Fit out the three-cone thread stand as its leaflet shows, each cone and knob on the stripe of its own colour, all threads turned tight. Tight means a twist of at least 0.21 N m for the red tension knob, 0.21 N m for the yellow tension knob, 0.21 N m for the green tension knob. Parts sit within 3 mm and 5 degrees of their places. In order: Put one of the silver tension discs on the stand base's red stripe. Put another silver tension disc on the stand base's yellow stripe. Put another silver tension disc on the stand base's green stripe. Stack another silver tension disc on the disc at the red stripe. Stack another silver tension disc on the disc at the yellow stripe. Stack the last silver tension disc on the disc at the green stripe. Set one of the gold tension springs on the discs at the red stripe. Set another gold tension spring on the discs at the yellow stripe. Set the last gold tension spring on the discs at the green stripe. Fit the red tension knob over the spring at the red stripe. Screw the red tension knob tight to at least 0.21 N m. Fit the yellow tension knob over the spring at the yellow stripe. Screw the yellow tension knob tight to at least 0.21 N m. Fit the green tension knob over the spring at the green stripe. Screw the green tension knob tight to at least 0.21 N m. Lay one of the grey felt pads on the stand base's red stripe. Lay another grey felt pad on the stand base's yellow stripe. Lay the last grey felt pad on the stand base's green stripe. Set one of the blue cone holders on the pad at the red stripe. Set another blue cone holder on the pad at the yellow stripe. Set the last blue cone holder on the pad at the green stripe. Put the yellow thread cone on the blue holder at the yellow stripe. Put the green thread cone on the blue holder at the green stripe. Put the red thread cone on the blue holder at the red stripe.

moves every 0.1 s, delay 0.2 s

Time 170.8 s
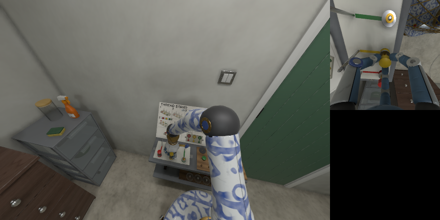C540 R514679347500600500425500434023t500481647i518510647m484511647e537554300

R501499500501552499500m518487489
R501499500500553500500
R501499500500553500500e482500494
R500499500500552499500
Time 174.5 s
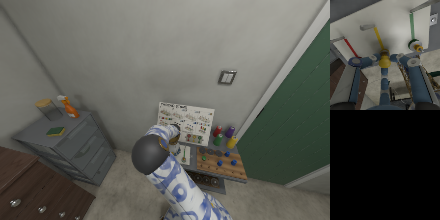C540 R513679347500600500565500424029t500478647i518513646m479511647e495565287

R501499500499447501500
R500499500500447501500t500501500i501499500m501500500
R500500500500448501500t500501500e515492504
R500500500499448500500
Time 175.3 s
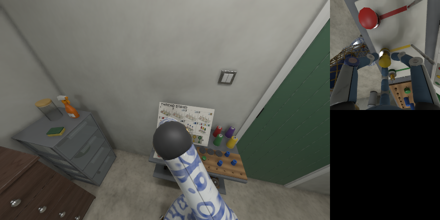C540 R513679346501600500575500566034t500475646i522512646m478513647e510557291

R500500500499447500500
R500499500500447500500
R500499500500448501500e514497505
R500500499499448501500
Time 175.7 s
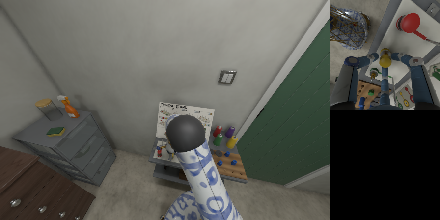C540 R513679347501600500505500600034t500475646i522512646m478513647e517555294

R500500500499447500500
R500500500500447501500
R500500500500448501500
R500500500499448500500
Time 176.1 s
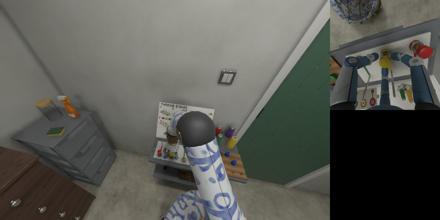C540 R513679347501600500432500574034t500475646i522512646m478513647e524554296

R499499500499448500500
R500499500500448501500
R500500500500447501500e514500504
R500500499500447501500
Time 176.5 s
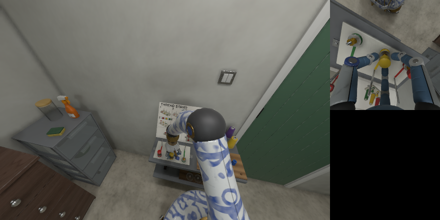C540 R513679346501600500400501504034t500475646i522512646m478513647e532554299

R499500499500448501500
R500499500500448500500
R500500500500447500500
R500500500499447501500
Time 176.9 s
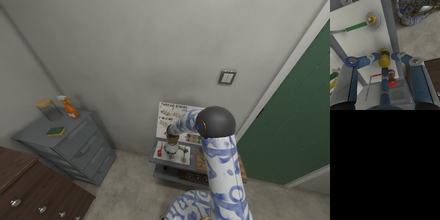C540 R513679346500600500427500432034t500475646i522512646m478513647e538554301

R501500500499451501500e513503505
R500499500500470501500
R499500500501490500500
R500500500
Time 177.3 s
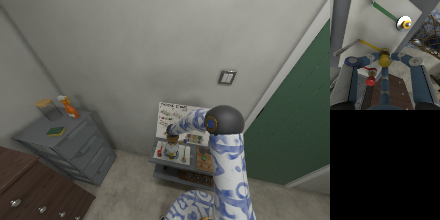C540 R513679346500600500491500400034t500475646i522512646m478513647e543555302

R500500500500500500500
hold
hold
R500500499500501500500t500502500i498499500m503499500
R500500499500503500500t500505500i496498500m504498500
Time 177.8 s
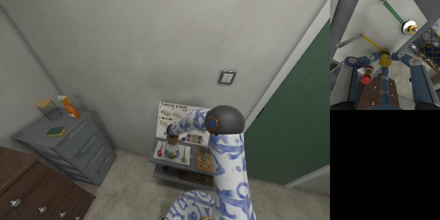C540 R513679347500600500495500400034t500475646i522512646m478513647e543555302

R500499500500506500500m504498500
R501499500500511500500t500505500i496498500m504497500
R501500500500527500500t500499500i496498500m504497500
R500500500500543499500t500499500i496497500m504497500
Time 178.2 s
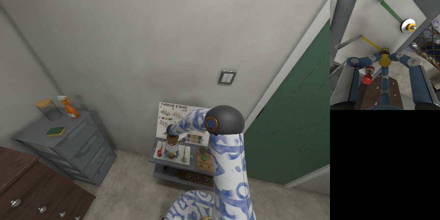C540 R513679346500600500486500401026t500479647i518511647m482511647e542555302

R500500500500551499500t500504498i496498498m504498498
R500500500500552500500t500512495i489495494m510494494
R501500500500552500500t500517493i482492490m516490490
R501499500500553499500t500517492i481491489m517488489
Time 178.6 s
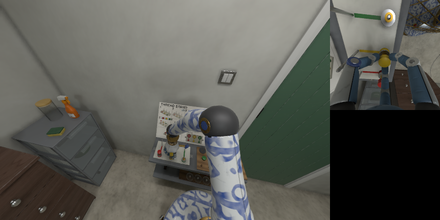C540 R513680347500600500425500434024t500479647i517508646m484510647e537554300

R500499499500553499500t500516493i482491490
R500499499500552499500m517487489
R500499500500552499500i482492490
R500499500500552499500e482500494
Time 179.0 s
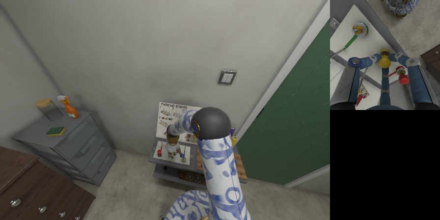C540 R513680346500600500400500507022t500481646i516508646m484510646e530554298

R500499500500552500500
R501499500501552500500
R501499499501552499500
R501499499500553499500
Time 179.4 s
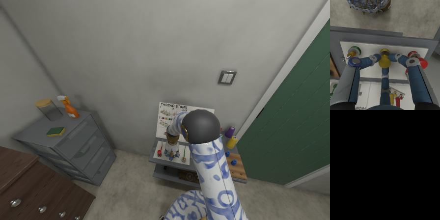C540 R513680347500600500434500575022t500481646i516508646m484510646e523554296

R501499500500553500500m517485489
R501499500500552500500e481504493
R501499500500552499500
R501499500500552499500i481493490m516485489
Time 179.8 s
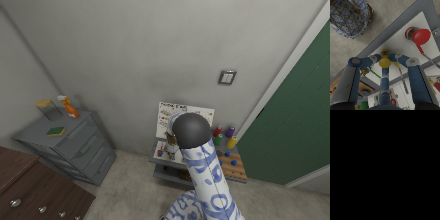C540 R513680347500600500507500600022t500481646i517509646m484510646e516555294

R501499499500552499500
R501499499501552499500
R501499499501552499500
R502499499500553500500
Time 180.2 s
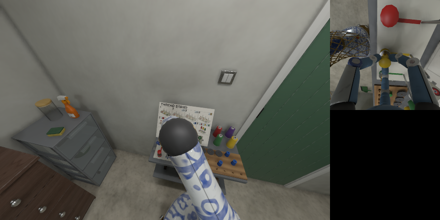C540 R513680346500600500575500566022t500481646i516509646m484510646e509558291

R502499499500553500500
R501499499500552499500
R501499499500552499500e480511493
R501498499500552499500
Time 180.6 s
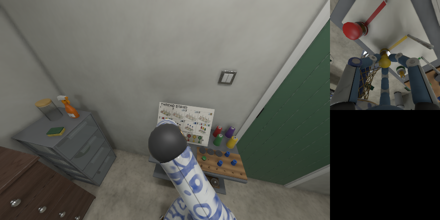C540 R513680347500600500600500493022t500480646i516509646m484509646e502561289

R501498499500552499500
R501499500501552499500
R501498500501553499500
R501498499500549499500
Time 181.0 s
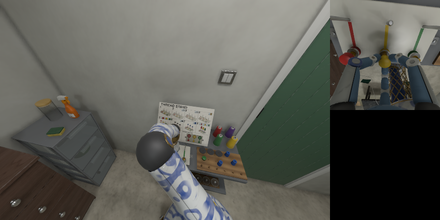C540 R513680346500600500566500425022t500481646i515509646m483509646e494566286

R501499500500530500500e489509496
R501498500500511500500
Rt500513495i486494493m515488491
Rt500511495i488495494m514488491
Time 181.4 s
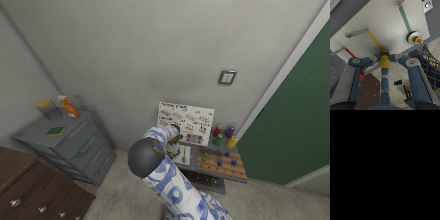C540 R513680346500600500524500403022t500481646i515510646m483509646e490569285

Rt500508497i492496496m510492495
R500499500500499500500t500503499i497499499m504497499
Rt500499500i501500500m500501500
R500500499500497500500i501500500m499500500
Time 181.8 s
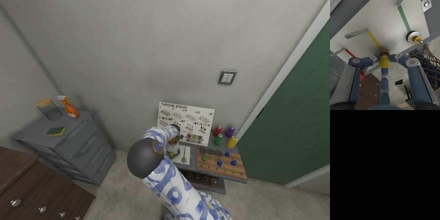C540 R513680346500600500524500403023t500480647i515510646m482510647e490569285

R500500499500492500500t500498499i501500499m499500499
R500500500500475500500t500498499i502501499m498501499
R500500500500457500500t500497500i503502500m497502500
R500499500499448500500m497502500
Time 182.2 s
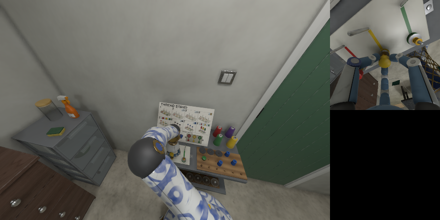C540 R513680346500600500541500409027t500477646i517511646m480510647e491568285

R500500499499447500500i503501500
R500500500500448501500t500499500i502501500m499501500
R500499500500448501500m500501500e515490505
R500499500499447501500i502500501
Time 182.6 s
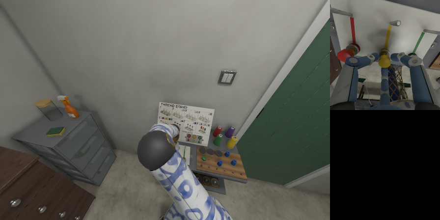C540 R513680346500600500593500464033t500475647i520512646m477512647e499563288

R500500499499447500500
R500500500500448500500
R500500500500448501500
R500499500499447501500
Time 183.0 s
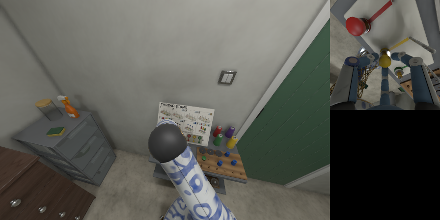C540 R513680346501600500591499541035t500475647i522512647m478513647e506559290

R500499500499447501500
R500500500500448501500e514495504
R500500500500448500500
R499500499499447500500
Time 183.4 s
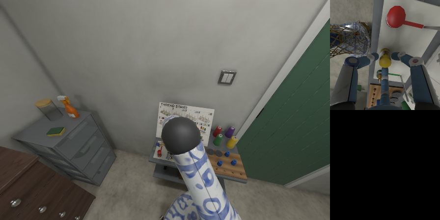C540 R513680347500600500535500594035t500475647i522512647m478513647e513556293

R500499500499448501500
R501500500500448501500
R500500500500448501500
R499499500499448500500
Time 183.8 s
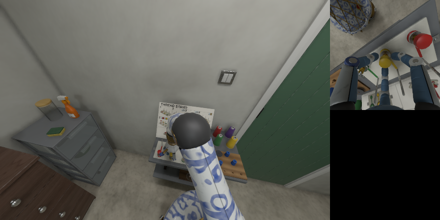C540 R513680346500600500458500591035t500475647i522512647m478513647e520554295

R500499500499448500500
R500500499500447501500
R500500499500447501500e514499504
R500500500500448501500
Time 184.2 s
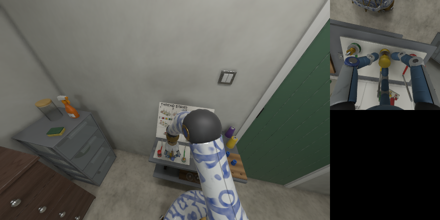C540 R513680346500600500406500534035t500475647i522512647m478513647e528554297

R499500500500448500500
R500500500500448500500
R500500500499448501500
R500500500499448501500
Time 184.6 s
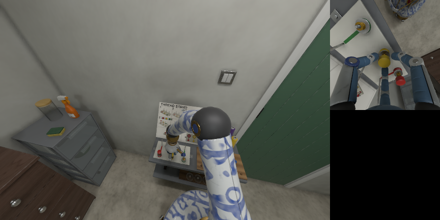C540 R513680346501600500410501457035t500475647i522512647m478513647e534554300

R500499500500447501500e513501504
R500499499500447501500
R500500499500451500500
R501500500500470500500
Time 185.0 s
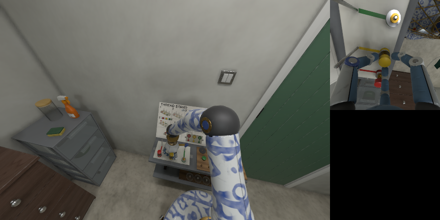C540 R513680346500600500467500405035t500475647i522512647m478513647e541555302

hold
R500500500500499500500
hold
Rt500503500i497499500m503498500
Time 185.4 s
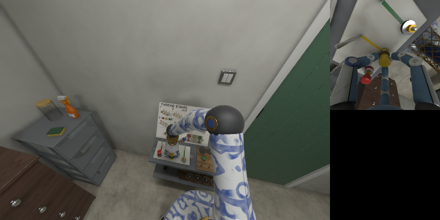C540 R513680346501600500494500400035t500475647i522512647m478513647e543555303

R500499500500501501500t500505500i495498500m505497500
R500499500500503500500t500505500i495497500
R500500500500506500500t500505500i495497500m505497500
R500500500500511500500t500500499i499499500m505497500
R500500499500527500500t500499500m505497500
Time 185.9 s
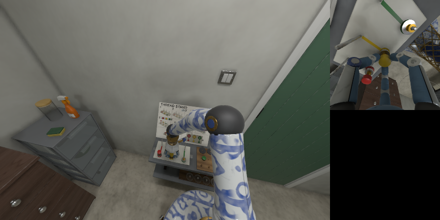C540 R513680347500600500489500401026t500479647i519511647m482510647e543555303

R500500499500543499500t500504499i494497498m504498498
R501500500500550499500t500511497i488494495m509494495
R501500500500552499500t500517493i482490490m514490490
R501500500500552499500t500518491i481488488m518487488
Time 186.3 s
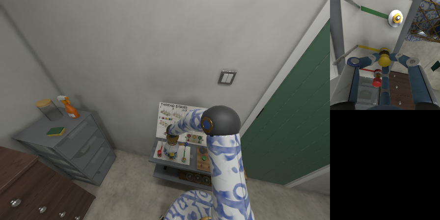C540 R513680346500600500438500421023t500479647i516510647m485510647e538554301

R500500500500552499500i483488489
R501500499501552499500t500517492i484487490
R501499499501553500500t500516493e482499493
R501499499500552500500
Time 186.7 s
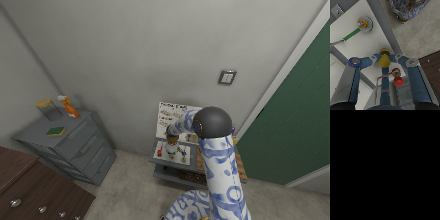C540 R513680347500600500401500488021t500480647i515510646m485510646e532554299

R501499499500552499500
R501499498500552499500
R501500498500552500500t500516492i485486490m517486489
R501500498500552500500
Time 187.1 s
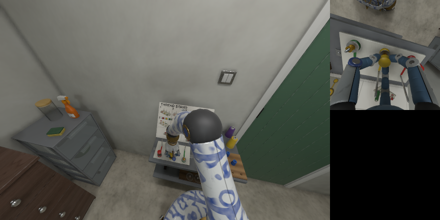C540 R513680347500600501421500561021t500480647i515510646m485510646e524554296

R500499498500552499500
R500499498499552499500
R500499498500552500500e482504493
R500499498500552500500i485485490
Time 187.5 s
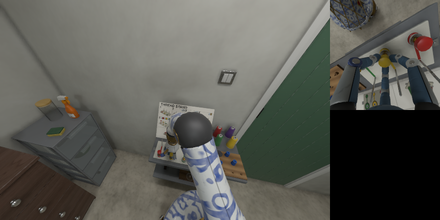C540 R513680347500600500487500599021t500480647i515510646m485510646e518555294

R500499498500552499500
R500499498500552499500
R499499498500552499500
R499499499500552500500
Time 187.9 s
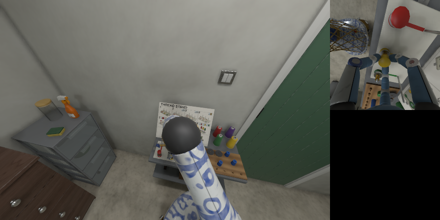C540 R513680347500600500561500579021t500480647i515510646m485510646e511557292

R499499499501552500500
R499499499501552499500e480509492
R499499499500552499500i486485490m516485489
R499499500500553500500
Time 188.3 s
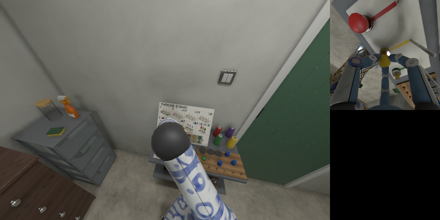C540 R513680346500600500599500513021t500480647i515510646m485510646e503560289

R499499500500553500500
R500499501500552499500e481512494
R500499501501552499500
R500499501501552499500
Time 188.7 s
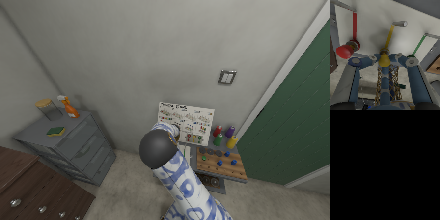C540 R513680346500600500579500439021t500480647i515509646m485509646e496565287

R500499501500548500500
R500499502500530500500
R501499502500511500500
hold
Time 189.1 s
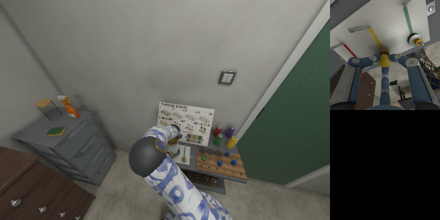C540 R513680346500600500527500404021t500480647i515509646m485509646e491569285

hold
R501499502t500509497i493492496m508492495
R500499503500498499500t500499500i499500500m501500500
R500499503500496500500i501500500m499500500
R501500502500491500500t500498500i502500500m499500500e500500501
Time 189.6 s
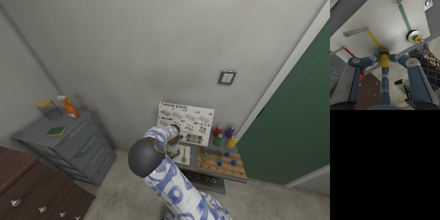C540 R513680346500600500525500403023t500480647i516511647m484511647e490569285

R501500501500474500500t500497500i502499499m499499499
R500500501500457500500t500497500i502500499m499499499
R500500500500449500500t500497500i505501499m496502499
R500500500499447500500m496502499
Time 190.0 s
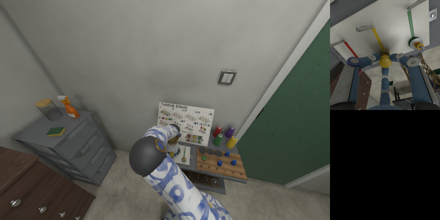C540 R513680347500600500558500419029t500477647i518512647m481511647e493567286

R500500500499447501500i503501500e516490505
R500500500500447501500m499501500
R501500499500447501500
R500499499499447500500
